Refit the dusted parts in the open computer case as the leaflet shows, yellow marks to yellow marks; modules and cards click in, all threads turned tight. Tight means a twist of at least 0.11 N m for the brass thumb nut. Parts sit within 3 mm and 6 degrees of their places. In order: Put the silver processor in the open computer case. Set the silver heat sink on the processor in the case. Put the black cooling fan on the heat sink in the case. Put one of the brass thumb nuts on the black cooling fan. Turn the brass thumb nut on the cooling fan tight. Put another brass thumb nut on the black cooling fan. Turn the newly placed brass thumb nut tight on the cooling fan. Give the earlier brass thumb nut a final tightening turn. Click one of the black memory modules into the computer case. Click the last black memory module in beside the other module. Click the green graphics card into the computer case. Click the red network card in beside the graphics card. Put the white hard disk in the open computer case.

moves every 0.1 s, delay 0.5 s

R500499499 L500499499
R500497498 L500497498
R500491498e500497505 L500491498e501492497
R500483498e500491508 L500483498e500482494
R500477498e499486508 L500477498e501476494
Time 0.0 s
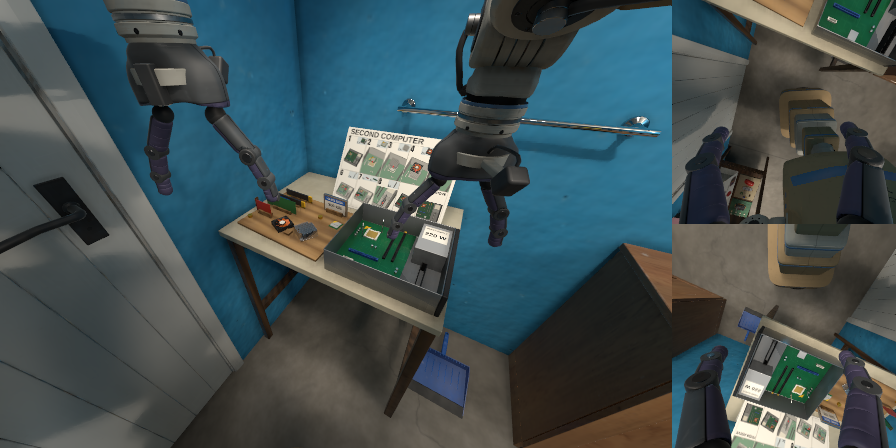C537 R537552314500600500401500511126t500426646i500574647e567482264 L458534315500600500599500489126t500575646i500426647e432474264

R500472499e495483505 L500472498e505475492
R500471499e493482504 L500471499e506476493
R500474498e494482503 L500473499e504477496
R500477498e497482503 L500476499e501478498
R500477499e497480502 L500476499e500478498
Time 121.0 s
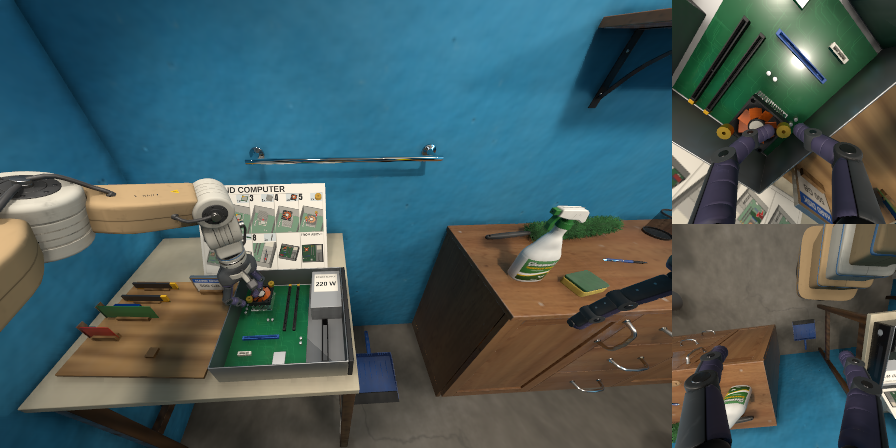C537 R596568287500600500401500511126t500426646i500574647e621495239 L438631340500600500441500419022t500519646i500481647e404539305

L499499499500481500500
L499499498500493500500
hold
Le502504501
hold
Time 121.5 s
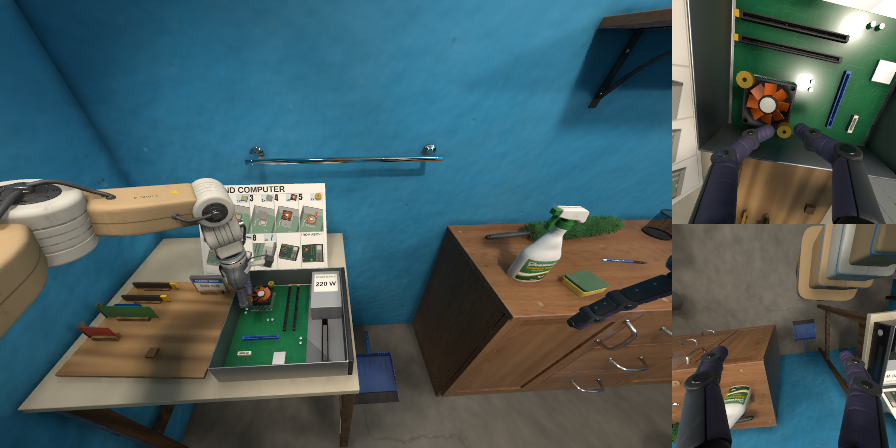C537 R596568287500600500401500511126t500426646i500574647e621495239 L438631341500600500534500406022t500519646i500481647e403542305

hold
L500499500500498500500t500495500i500506500e503505500
L499499500500496500500e503511500
Lt500495500i500506500
Lt500499500i500507500
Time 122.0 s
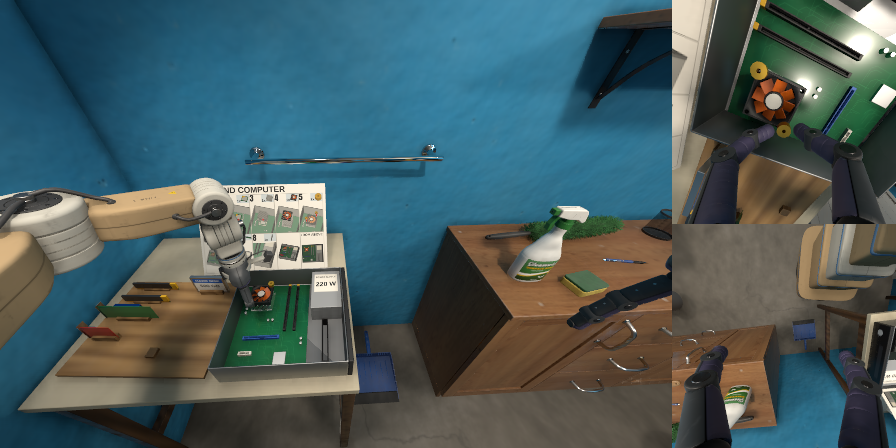C537 R596568287500600500401500511126t500426646i500574647e621495239 L438631341500600500550500413022t500519646i500481647e403545305

L499499498500502500500t500498499i500503499
L500499498500505500500t500494497i500508496
L500499498500514500500t500490496i500513494e503490502
L500499498500526500500t500489496i500516493e504482503
L500498498501540500500e503479502
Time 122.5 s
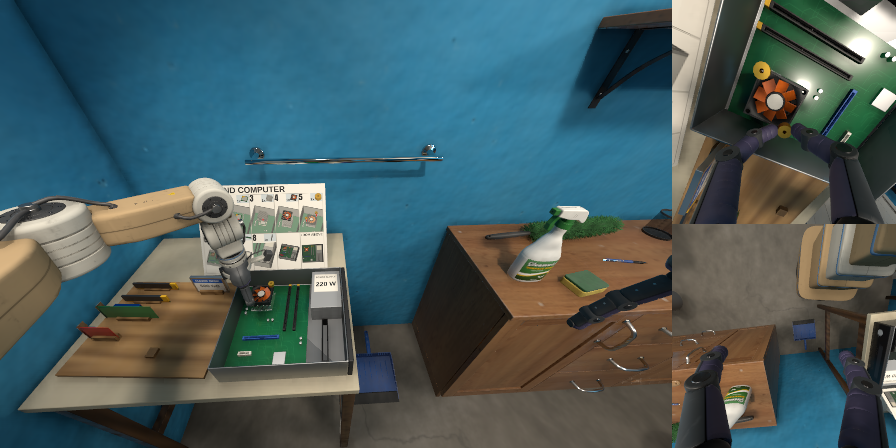C537 R596568287500600500401500511126t500426646i500574647e621495239 L438631341500600500553500415014t500516647i500486647e403548305

L500498499500551500500e505479502
Re499499503 L499498499500557500500e507481502
L499498499500559500500
L499498499500558500500
L499499499500558500500
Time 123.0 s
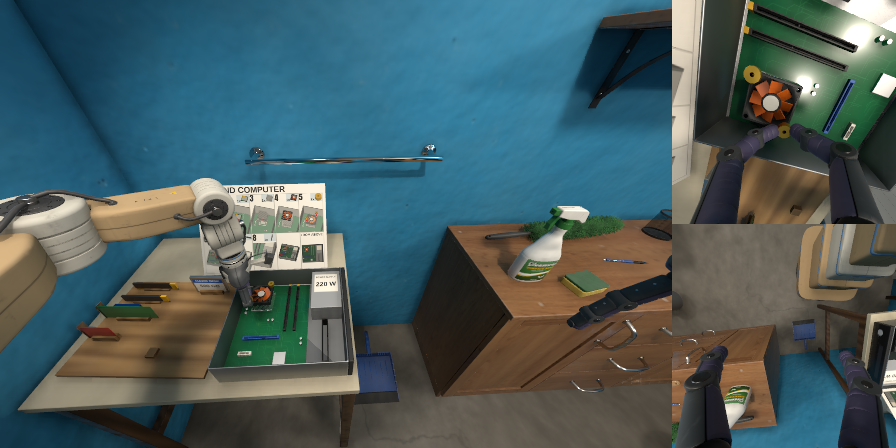C537 R596568287500600500401500511126t500426646i500574647e621495239 L438631340500600500535500406011t500514646i500487647e403544305

L499499499500557500500
L499499499500558500500
L499499499500559500500
L499499499500558500500
L499499499500559500500e503499501
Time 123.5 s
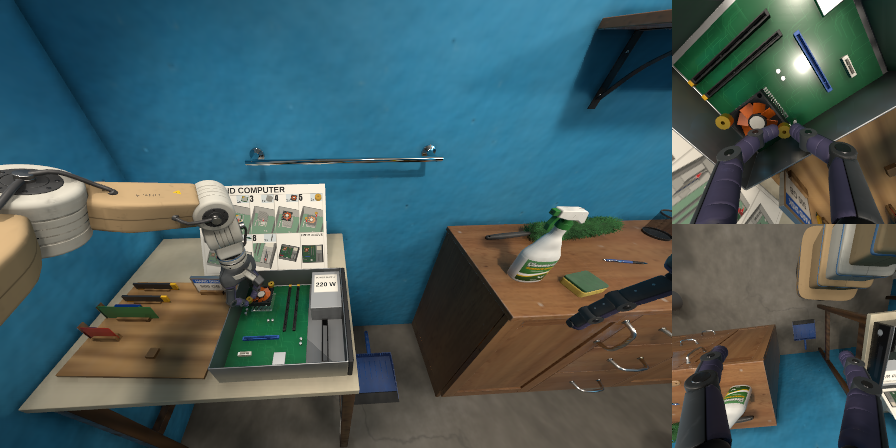C537 R596569287500600500401500511126t500426646i500574647e621495240 L438631341500600500440500420011t500514646i500487647e405537306

L500499499500557500500
L500499499500558500500e502501501
L500499499501558500500
L499499499500558500500e500501501
L500498499500558500500e502502501
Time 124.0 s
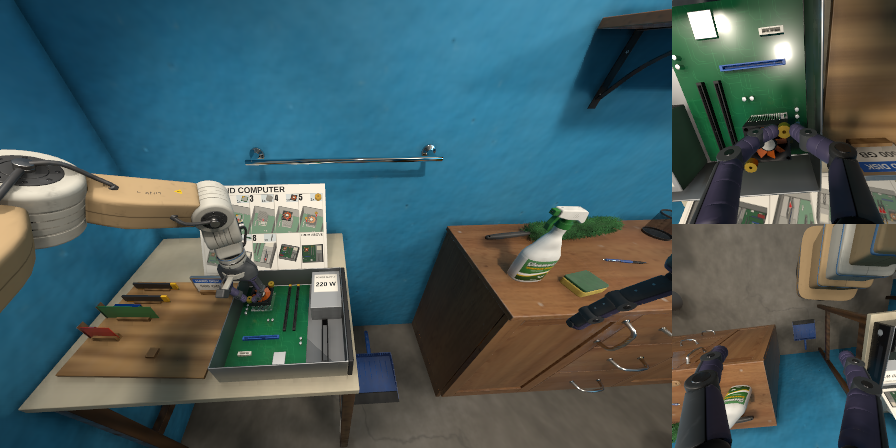C537 R596569287500600500401500511126t500426646i500574647e621495240 L438631341500600500401500511011t500514646i500487647e406533306

L500499499500558500500e500503501
L500499499501559500500
L500499499501558500500e501499500
L500499499500558500500
L500498499500559500500e501503501
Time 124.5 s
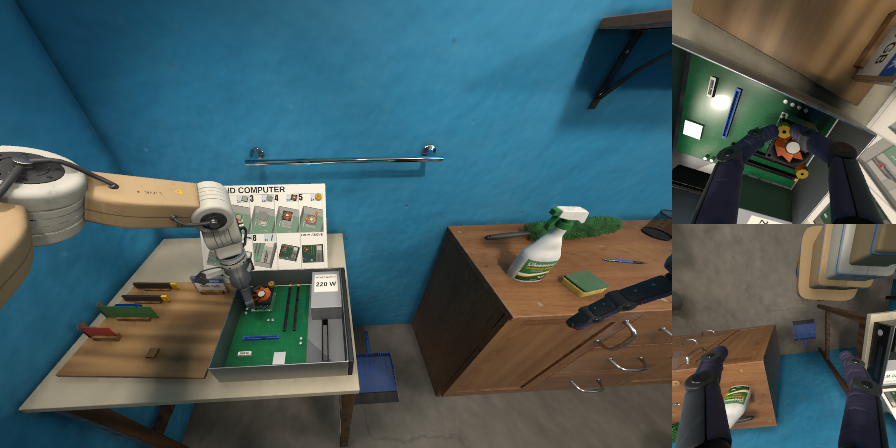C537 R596569288500600500401500511126t500426646i500574647e621495240 L438632341500600500460500592011t500514646i500487647e406533306

L500498499500558500500
L500499499500559500500e502503501
L500499498500558500500e500503500
L500498498500557500500
L500498499500558500500
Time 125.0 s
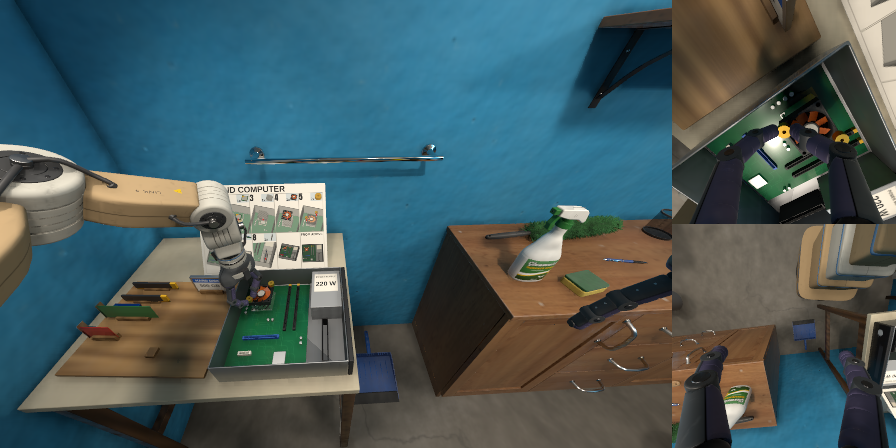C537 R596568287500600500401500511126t500426646i500574647e621495239 L438631341500600500559500581011t500514646i500487647e407531306

L500499499500559500500
L500499498500557500500
L499498498500546499500
L499498499500535499500
L499499499500519500500
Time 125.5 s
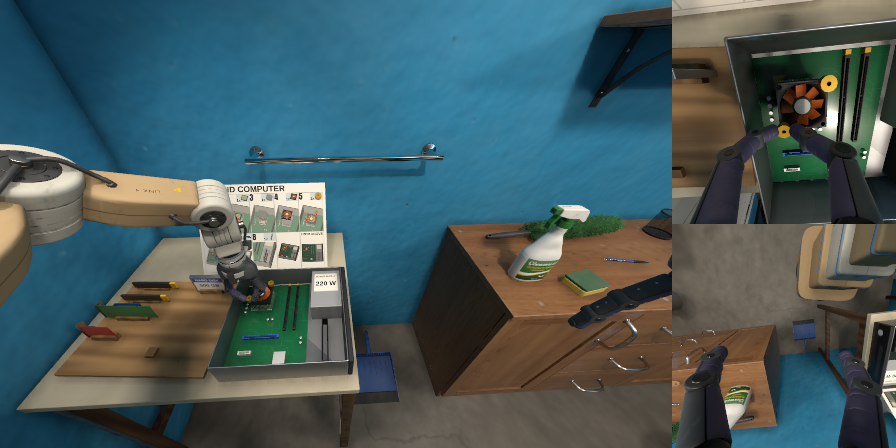C537 R596568287500600500401500511126t500426646i500574647e621495239 L438630340500600500600500490011t500514646i500487647e407531306

hold
L499498499500501500500
hold
hold
L500499498500502500500t500493497i500512495e505497501
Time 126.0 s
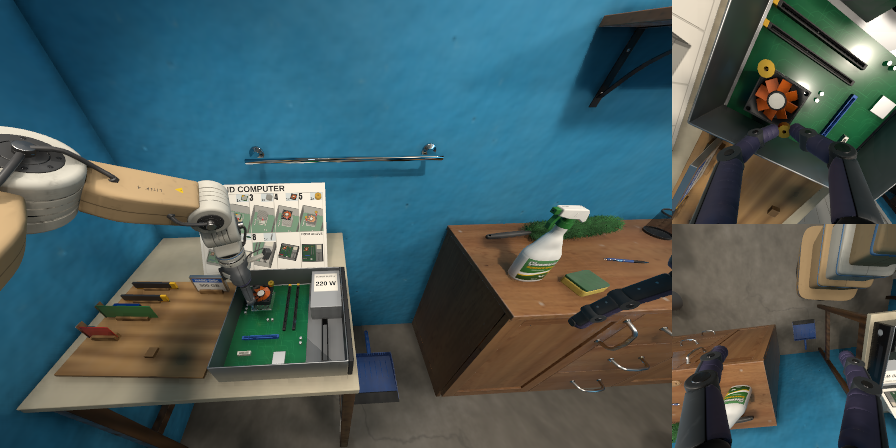C537 R596568287500600500401500511126t500426646i500574647e621495239 L438631340500600500555500416011t500514646i500487647e409527306

L500499498500503500500t500498499i500504498e507494501
L500499499500501500500t500501500i500499500e507495501
L499499499500496500500t500503500i500497500
L499499499500486500500t500505500i500495500
L499499499501474500500t500505500i500495500e491511500
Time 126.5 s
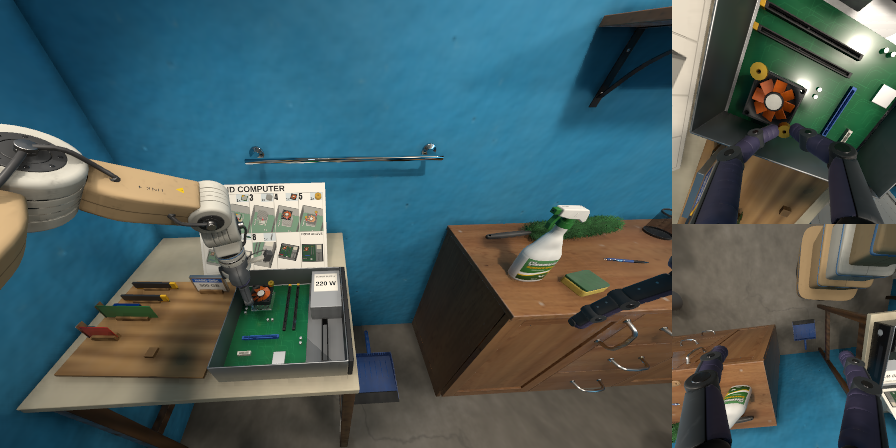C537 R596568287500600500401500511126t500426646i500574647e621495239 L438631340500600500550500413011t500514646i500487647e409527306

L500499499500460500500t500502500i500497500
L499499499500449500500e491519501
L499498499500443500500
L499499498500441500500
L500499498500440500500
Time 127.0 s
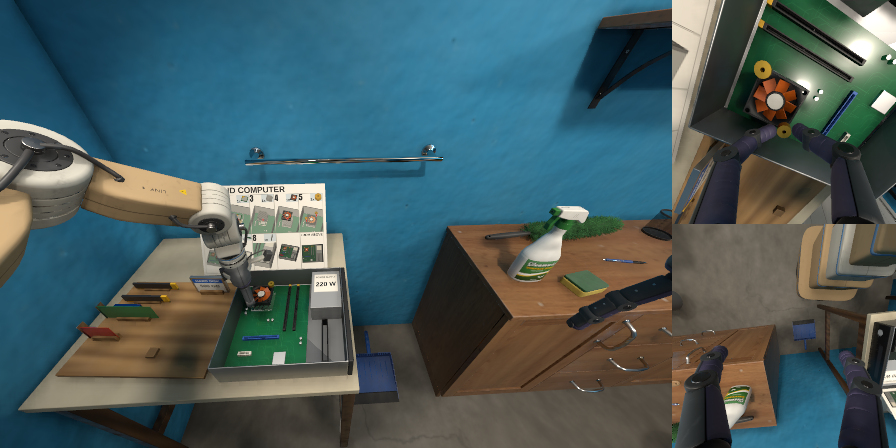C537 R596569287500600500401500511126t500426646i500574647e621495240 L438631341500600500559500419019t500518646i500483647e411526306

L500499499500442500500
L499499499500441500500
L499499499500442500500
L499499499500442500500e500507501
L500499499500443500500
